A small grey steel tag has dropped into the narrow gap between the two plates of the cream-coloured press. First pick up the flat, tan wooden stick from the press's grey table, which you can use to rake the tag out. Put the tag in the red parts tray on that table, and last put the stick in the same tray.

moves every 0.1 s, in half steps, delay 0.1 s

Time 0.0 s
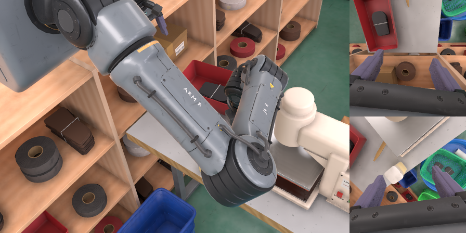C547 R525711425509598519538515408094e508631339 L460694512520598497423514438094e378663463

hold
B501501498
B503504492
B507509484
B511513476
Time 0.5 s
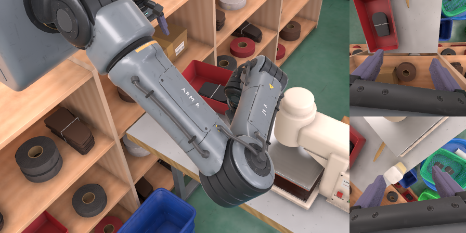C547 R525711424509598519536515408094e507631339 L461695512520598497422514439094e378663464

B514517468
B517521460
B520525453
B523528447
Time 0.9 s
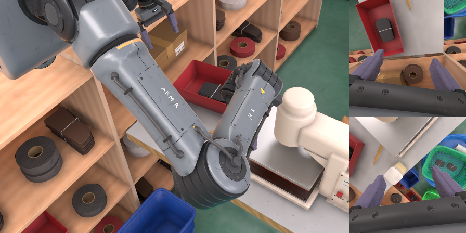C547 R523711421511598518524515404094e494631338 L471695517520598494415514449094e383663480

B526530442
B529533436
B531535431
B533537427
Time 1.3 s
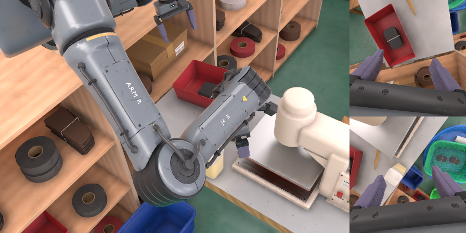C547 R519711417514598515505515401094e475631341 L487695520518598490407514467094e393663501

B534539425
B535540422
B537540420
B537541419
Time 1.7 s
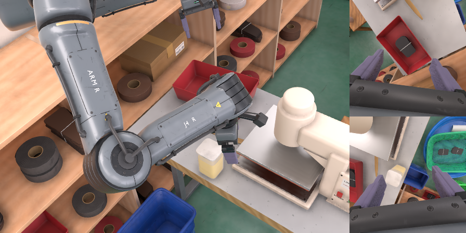C547 R515711413517598512484515402094e458631346 L505695521516598487402514487094e407663519

B537541419
B536541420
B535540422
B534539424
